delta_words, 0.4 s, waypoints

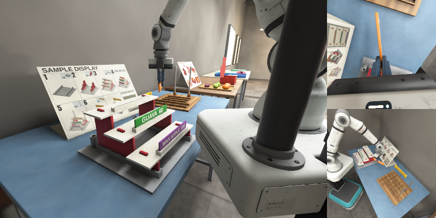R -12 119 733, 0 100 1, 99 0 -11, 4. Base. Camera 1100, 0 32 95, 100 -1 0

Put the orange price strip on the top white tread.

R left 55 up 28 near 144 cw 25 close 4 B500500500
